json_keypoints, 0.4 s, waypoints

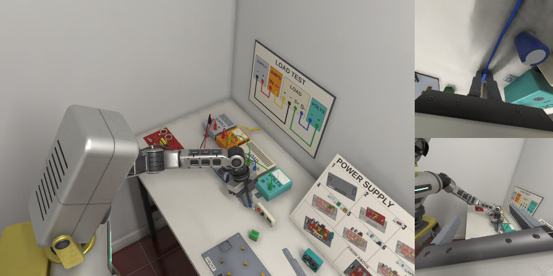R 423 -140 1271, -17 98 -7, 90 18 40, 110. L 551 274 865, 20 -32 -93, 85 52 0, 12. Base. Camera 253 -402 1961, 14 68 -72, 98 -20 0
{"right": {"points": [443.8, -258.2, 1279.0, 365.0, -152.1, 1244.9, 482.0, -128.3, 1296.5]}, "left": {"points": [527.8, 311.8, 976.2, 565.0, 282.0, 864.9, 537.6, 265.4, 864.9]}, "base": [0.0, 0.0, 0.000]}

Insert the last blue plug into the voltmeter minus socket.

{"right": {"points": [444.0, -258.1, 1278.9, 365.2, -152.0, 1244.8, 482.2, -128.2, 1296.4]}, "left": {"points": [526.3, 310.2, 990.7, 558.4, 277.3, 879.4, 541.3, 266.9, 879.3]}}
